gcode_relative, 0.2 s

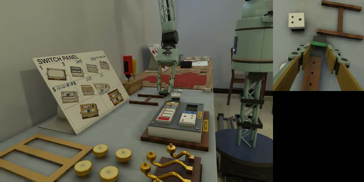R 527 517 31, -2 55 -84, 100 3 0, 44. Base. Camera 284 1505 304, 38 -89 -26, -92 -38 -5

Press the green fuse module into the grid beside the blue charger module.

G91 G1 X0.0 Y0.0 Z0.0 A0.0 B0.0 C0.0 S34.8
